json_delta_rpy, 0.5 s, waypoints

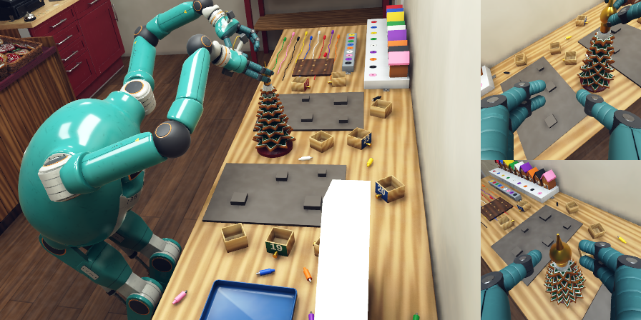R 545 235 283, 58 56 -59, 68 -73 -2, 48, tips 0 -34 145, 12 31 146, -12 32 146. L 460 419 282, 71 -31 -63, -56 -80 -23, 39, tips 0 29 146, 12 -27 146, -12 -28 147. Base. Camera 885 -1051 866, -28 78 -56, 96 24 -14

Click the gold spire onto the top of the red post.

{"right": {"position": {"x": -24.1, "y": -35.9, "z": 24.1}, "rotation": {"roll": 0.0, "pitch": 0.0, "yaw": 0.1}, "grip": 0.40, "thumb": {"thumb_x": 0.0, "thumb_y": -0.5, "thumb_z": 0.6}, "index": {"index_x": 0.0, "index_y": 1.2, "index_z": -0.1}, "middle": {"middle_x": 0.0, "middle_y": 1.4, "middle_z": -0.3}}, "left": {"thumb": {"thumb_x": 0.0, "thumb_y": 0.1, "thumb_z": 0.0}, "index": {"index_x": 0.0, "index_y": -0.1, "index_z": -0.1}, "middle": {"middle_x": 0.0, "middle_y": -0.9, "middle_z": -0.1}}, "base": {"forward": 0.0, "left": 0.1, "turn_left": 0.0}}
